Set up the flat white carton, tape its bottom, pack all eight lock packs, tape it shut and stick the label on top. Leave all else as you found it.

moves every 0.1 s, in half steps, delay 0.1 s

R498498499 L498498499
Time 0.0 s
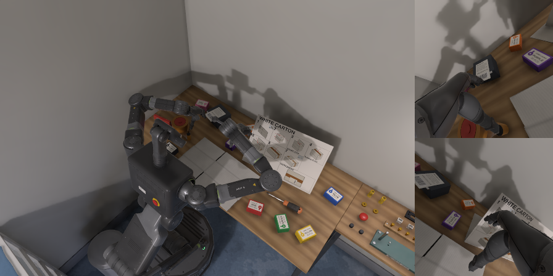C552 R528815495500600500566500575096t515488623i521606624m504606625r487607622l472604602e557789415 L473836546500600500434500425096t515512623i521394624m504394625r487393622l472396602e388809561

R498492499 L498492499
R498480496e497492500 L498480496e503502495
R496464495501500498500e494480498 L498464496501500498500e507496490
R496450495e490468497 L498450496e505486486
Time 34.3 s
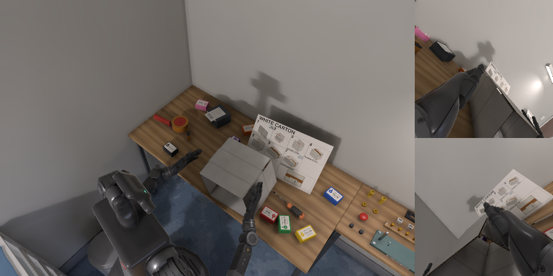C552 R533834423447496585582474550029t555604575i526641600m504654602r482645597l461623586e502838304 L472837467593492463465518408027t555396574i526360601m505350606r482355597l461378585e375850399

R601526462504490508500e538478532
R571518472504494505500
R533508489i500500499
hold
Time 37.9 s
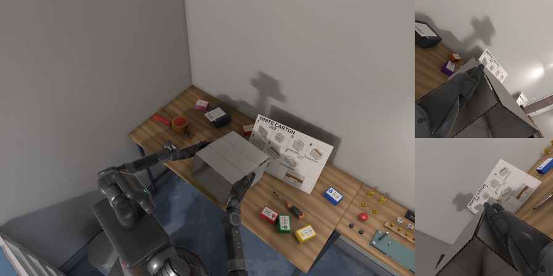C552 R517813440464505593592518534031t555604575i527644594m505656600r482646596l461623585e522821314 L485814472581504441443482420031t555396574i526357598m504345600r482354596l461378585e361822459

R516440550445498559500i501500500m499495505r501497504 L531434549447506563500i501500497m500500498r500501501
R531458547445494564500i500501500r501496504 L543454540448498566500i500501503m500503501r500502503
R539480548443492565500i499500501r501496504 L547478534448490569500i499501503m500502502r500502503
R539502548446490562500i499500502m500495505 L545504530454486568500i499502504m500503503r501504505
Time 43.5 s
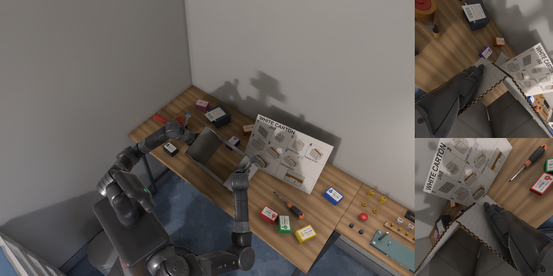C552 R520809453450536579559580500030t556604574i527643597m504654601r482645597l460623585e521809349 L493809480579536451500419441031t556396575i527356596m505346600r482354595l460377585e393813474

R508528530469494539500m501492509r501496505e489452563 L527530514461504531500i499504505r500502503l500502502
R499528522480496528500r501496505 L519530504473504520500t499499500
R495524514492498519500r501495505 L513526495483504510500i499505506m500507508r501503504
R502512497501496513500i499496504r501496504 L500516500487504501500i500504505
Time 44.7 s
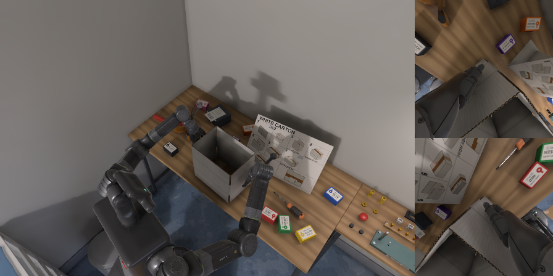C552 R529817452437534570535593486029t556604574i527643597m504652603r483643600l460623585e522804353 L491817490571534438514407465029t555396574i527356597m505347603r483355598l460377585e398809475

R487478483505500503500r500499500 L467436498486504485500t501500500
R482470480507500505500r500503496e511502478 L456414500481506479500t501500500
R481466479507500505500e517494473 L453410501479508478500t501500500
R482468477507500505500e516496474 L456410500479508478500t498500500
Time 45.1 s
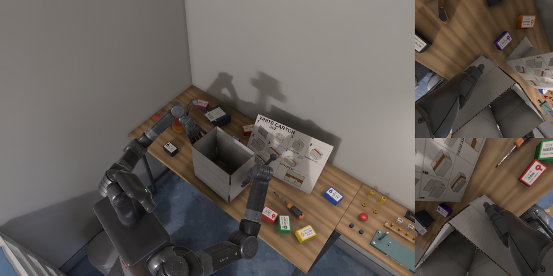C552 R526813450437531571533594489030t556604574i527643597m504653602r483641603l460623585e524805349 L485804490572520433504403474030t556396574i527356596m505347602r483356597l460377585e393808477

R484470478507498505500e510502480 L458410500479506478500t499500500i500500501e469476512
R484472481507498505500 L464416496481506479500t496499500e469476512
R480474486507500505500 L470424493484506481500t493497500
R481480492 L487442483488504486500t500499500
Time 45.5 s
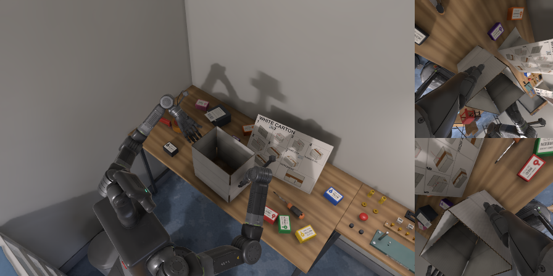C552 R523808447436526572530595492030t556604574i527643597m504653602r483642602l460623585e525806346 L478789490571503430490401486030t556396574i527356596m505347602r483356597l460377585e389804478

R484488498 L506456475491502491500t498499500i500500499
R489492502502498501500 L525478461496502495500
R493496503 L537496455t502501500i500500499
R496496502r499503496 L541518453
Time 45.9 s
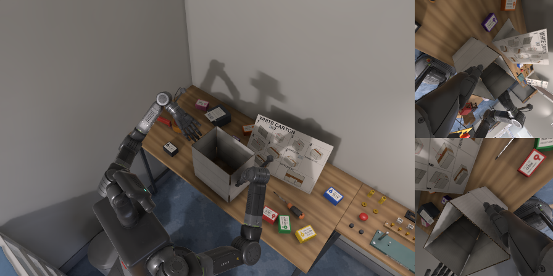C552 R520805446435524572529595494030t556604574i527643597m504653602r483642601l460623585e525806346 L478780486569494428483402492029t553395574i527357597m505347602r483356597l460377585e390804479

Rr499503496 L543532454m499500500
Rr499503496 L536548460m499500500
Rr499502496 L529558469
Rr499502496 L518566478
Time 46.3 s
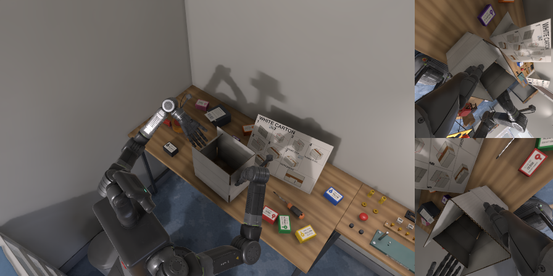C552 R520805447435524572529595494030t556604574i527643597m504654601r483643600l460623585e524806347 L486786477569494428483402491029t556396574i527357596m505349605r483356597l460377585e393809476

Rm500499501r499502495 L508560489m499498497
R500498497m500499502 L491510506
R502498494r500501497 L475448521i500500501m499496495
R507498490r500500501 L462422536m499495494
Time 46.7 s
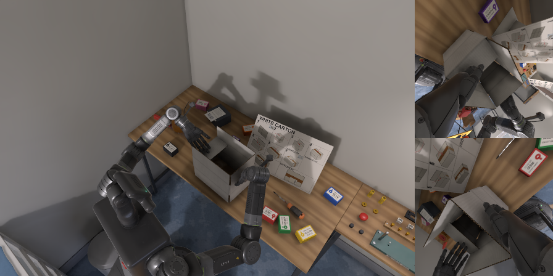C552 R520805447435524572529595494030t556604574i527643597m504654601r482645596l460623585e524806347 L487792477569493428483402492028t556396574i527357596m505351606r483356597l460377585e392810475

R510498485m500500501r501498504 L455436542m499496495
R515488479503500502500r501499502 L458468541502500504500m500498498
R516474474507498507500m500501498 L464498536505498506500m500499500
R519450470513498512500m500502497r500501499 L484536518513496512500m500501501
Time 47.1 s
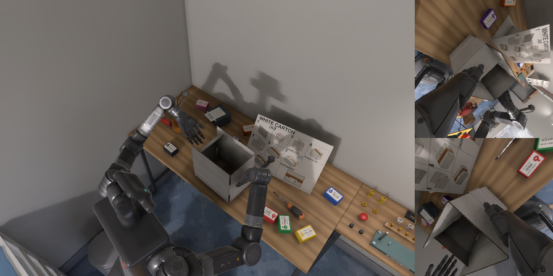C552 R522804445435523572529596495030t556604574i527643597m504653603r483644598l460623585e525806345 L480783484569494428484402492030t556396574i527357597m504346600r483356597l460377585e390805478

R520428465520496520500m500502498 L503564502520496517500
R519412467525494523500m500502497 L523582485524496522500
R513410472524492525500 L532584476524494525500
R499424487519494518500 L533568472520494520500
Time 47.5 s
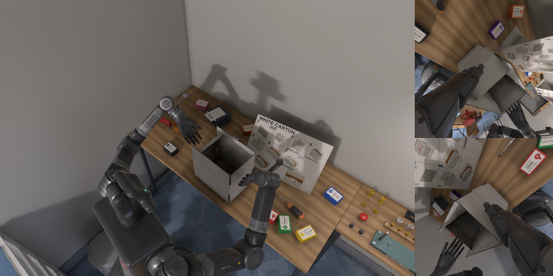C552 R525792439431507572518598507030t556604574i527643597m504653603r483645597l460623585e527806342 L479794487571509430494402481029t556396574i527357597m504347602r483356597l460377585e387805478

R485444504513496512500 L526544477515496513500
R469474522508498506500 L517522483507498507500
R461494534m500500501 L510506490
R456518540e486508520 L503498492
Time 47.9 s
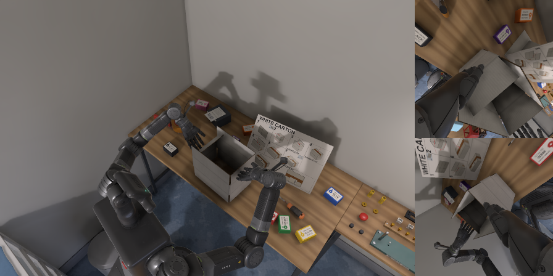C552 R522780441429494570508598517030t556604574i527643597m504654601r483645597l460623585e526805346 L485805482571524434505404471030t556396574i527357597m504347601r483356597l460377585e390807477

R459530540m500499501e493508507 Lm500499500
R464548533e491516499 Lm500499500r499500500
R473558525500500503500 Lm500501502r499500500
R481566516m498501498 L502498497i500499499m500503503r499500501
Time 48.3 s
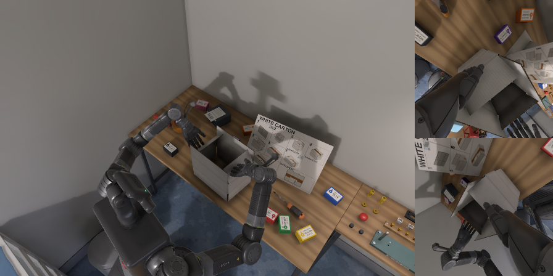C552 R516785447429494570509598517029t556604574i527643597m506652604r483645597l460623585e525805347 L485805482571525434506405470031t556396574i527356597m504345599r483355596l460377585e390807477

R489568509 Lm501502503
R494550501 Lm501503504r499502502
Rm497507492 Li500501501
Rm497507493 Lm500502502r500502502
